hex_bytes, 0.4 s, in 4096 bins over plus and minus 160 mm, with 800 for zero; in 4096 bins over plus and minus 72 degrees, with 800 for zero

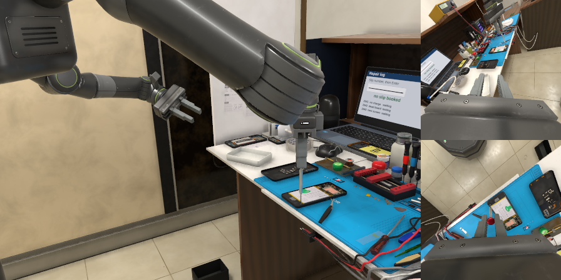R 191 309 739, 1 100 0, 13 0 99, 15. L -69 259 1046, 79 37 -49, -61 53 -59, 30. Camera 428, -2 31 95, 100 7 0

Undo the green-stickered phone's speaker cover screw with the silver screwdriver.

80E7E78007FB8002C8FFF800800800800800800BAF
